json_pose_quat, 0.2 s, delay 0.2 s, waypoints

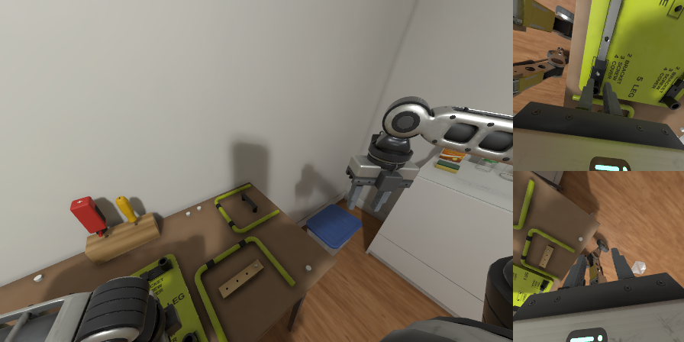R 279 -399 266, 0 0 -100, -52 -85 0, 46. L 271 83 92, 3 1 -100, 97 23 3, 18. Base. Head -25 34. Camera 120 -38 561, 75 -36 -55, -43 -90 0
{"right": {"position": [0.279, -0.399, 0.266], "rotation": [0.002, -0.963, 0.271, -0.001], "gripper": 0.046}, "left": {"position": [0.271, 0.083, 0.092], "rotation": [0.008, 0.622, 0.783, 0.011], "gripper": 0.018}, "base": [0.000, 0.000, 0.000], "head": [-0.445, 0.586]}

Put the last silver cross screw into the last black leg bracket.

{"right": {"rotation": [0.005, -0.961, 0.277, -0.003]}, "left": {"rotation": [0.009, 0.624, 0.781, 0.007]}, "base": [0.005, 0.000, -0.014]}
